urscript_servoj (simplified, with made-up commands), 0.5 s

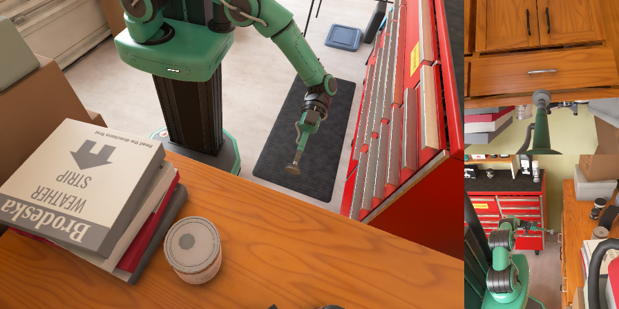R joints -93 57 42 36 107 -82 -44, 292 514 796, 95 -6 -31, 6 100 0, 40. Torso joints 615. Camera 685 477 1358, -56 -19 -81, -34 94 1
servoj([-1.6216, 1.0003, 0.7307, 0.6347, 1.8698, -1.4269, -0.7721])
rq_move(0)
set_torso([0.615])

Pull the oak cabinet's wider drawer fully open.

servoj([-1.6214, 0.9918, 0.7390, 0.6319, 1.8703, -1.4279, -0.7754])
set_torso([0.593])
